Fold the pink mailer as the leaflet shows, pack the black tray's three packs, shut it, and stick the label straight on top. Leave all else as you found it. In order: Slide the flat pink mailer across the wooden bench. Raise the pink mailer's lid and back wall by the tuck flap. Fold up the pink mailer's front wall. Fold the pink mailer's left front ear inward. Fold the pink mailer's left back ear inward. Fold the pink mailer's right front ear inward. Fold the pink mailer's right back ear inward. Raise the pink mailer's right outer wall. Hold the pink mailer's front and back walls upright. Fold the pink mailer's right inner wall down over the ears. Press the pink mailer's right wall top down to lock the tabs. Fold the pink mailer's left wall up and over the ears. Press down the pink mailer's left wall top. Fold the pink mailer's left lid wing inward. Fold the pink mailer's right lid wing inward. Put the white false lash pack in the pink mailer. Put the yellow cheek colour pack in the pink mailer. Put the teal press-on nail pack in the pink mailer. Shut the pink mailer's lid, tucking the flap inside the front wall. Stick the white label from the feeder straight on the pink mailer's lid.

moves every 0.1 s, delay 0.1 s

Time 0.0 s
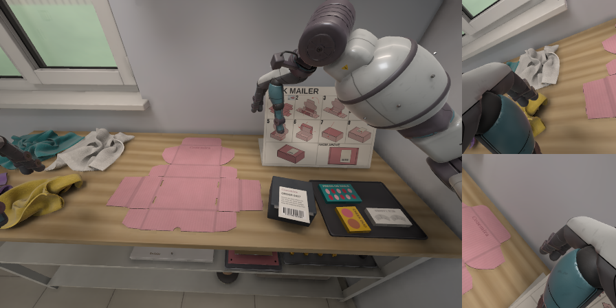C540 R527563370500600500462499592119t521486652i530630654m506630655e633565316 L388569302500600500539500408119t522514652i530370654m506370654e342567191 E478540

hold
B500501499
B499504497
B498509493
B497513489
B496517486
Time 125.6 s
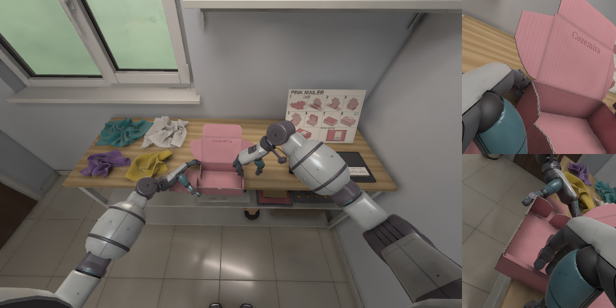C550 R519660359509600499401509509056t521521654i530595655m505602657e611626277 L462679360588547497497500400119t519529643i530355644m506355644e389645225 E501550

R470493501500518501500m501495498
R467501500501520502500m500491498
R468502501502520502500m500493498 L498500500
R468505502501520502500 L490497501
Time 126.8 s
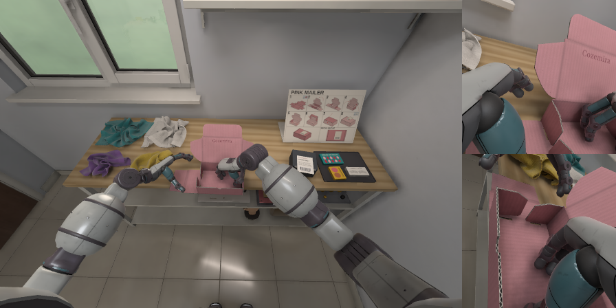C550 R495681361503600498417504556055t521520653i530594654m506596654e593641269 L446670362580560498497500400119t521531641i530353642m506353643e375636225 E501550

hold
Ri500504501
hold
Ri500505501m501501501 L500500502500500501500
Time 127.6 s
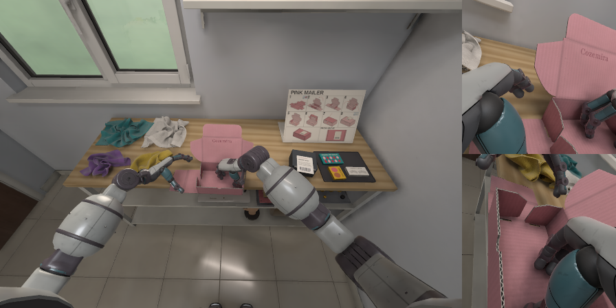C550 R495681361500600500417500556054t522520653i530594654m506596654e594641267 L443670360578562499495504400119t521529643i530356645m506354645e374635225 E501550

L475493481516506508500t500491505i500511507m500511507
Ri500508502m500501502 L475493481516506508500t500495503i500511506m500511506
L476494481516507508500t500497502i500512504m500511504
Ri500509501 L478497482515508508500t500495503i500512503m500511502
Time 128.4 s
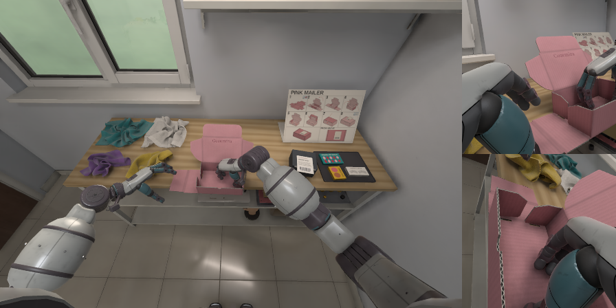C550 R495681362500600500417500555055t522520653i530594655m506596655e594641268 L425668343562576517470543415109t521510653i530382655m506379654e370631203 E501550

Ri500511501 L492512484512510511500t500495500i500501500
L495515483512510511500t500498500i500503500m500501500
L496516483511510511500t500501500i500500499
Ri500512500 L497517483510510511500t500499500i500499500
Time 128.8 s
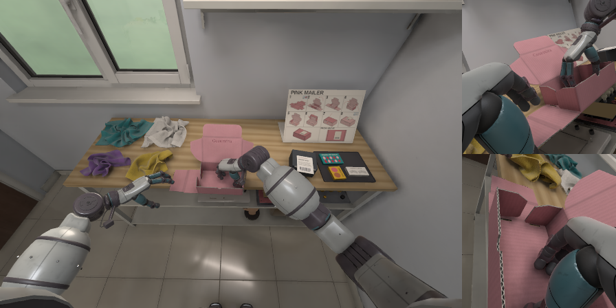C550 R495681362500600500417500555055t522520653i530594655m506597655e594641267 L422673336552582523451551429100t521503653i530383655m506382654e373631197 E501550

L497518483510510511500i500499500
L498518483511510511500
L498518483511510511500
Rm500501501 L498518483511511512500
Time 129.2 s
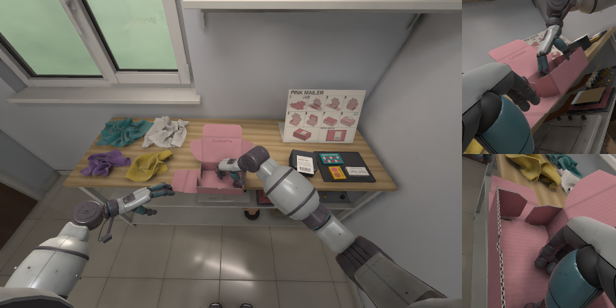C550 R495681362500600500417500555056t522520653i530597654m506596654e594641267 L420680328542586530434551446100t521502653i530381654m506382654e375632191 E501550

L498518483510511512500
L498513488507507508500
Rm500500501 L499506495
hold
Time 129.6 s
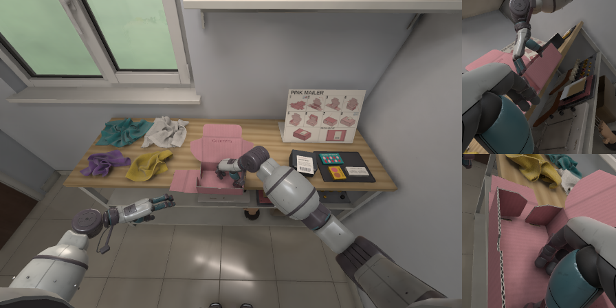C550 R495681362500600500417500555057t521520653i530598654m506597654e594641268 L419686322534587537421547461100t521502653i530382654m506382654e377631187 E501550

Ri500508501
hold
hold
Ri499507501 L499502502
hold
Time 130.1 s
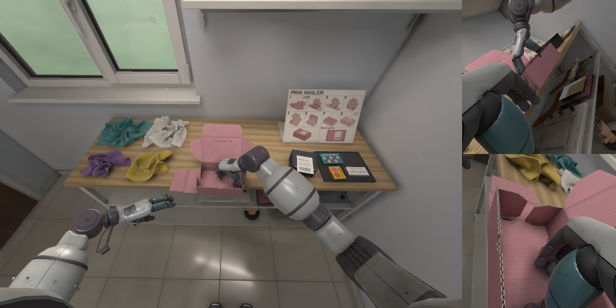C550 R495681362500600500417500555057t521520653i530597654m506597654e594641268 L419686322534587536421547461100t521502653i530382654m506382654e377631186 E501550

hold
Ri500507501 L505524505502500495500i500501500m500501500
L511545509505500489500t500497500i500505500m500504500
L516556511506500486500t500493500i500508500m500508500
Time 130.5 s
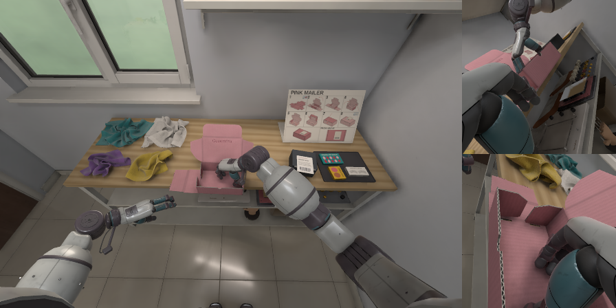C550 R495681362500600500417500555056t521520653i530597655m506596655e594641268 L421692323538584538423552462099t521502653i530382654m506382654e379633187 E501550

Ri500506501 L516549516506499487500t500491500i500510500m500510500
L514536526504499491500t500490500i500510500m500511500
L512519536502500496500t500490500i500511500m500511500e515514538
L511500537t500490500i500511500m500511500e502506532
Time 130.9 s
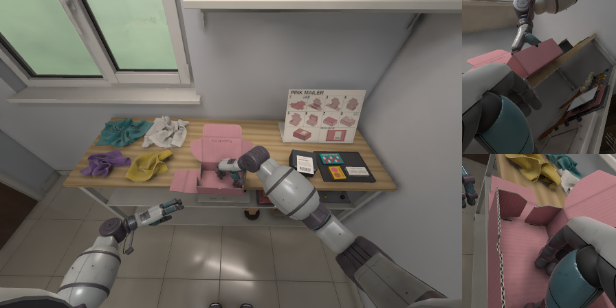C550 R495681362500600500417500555056t521520653i530597655m506596655e594641268 L427709332551573545434567467076t522491654i530395654m506395654e397647198 E501550

L510487530t500491500i500511500m500511500e497501520
Ri500506501 L508473517t500491500i500511500m500511500e493497504
Rm501501500 L506462508500500500500t500491500i500511500m500510500e488494495
L504460506499503499500t500491500i500506500m499505500
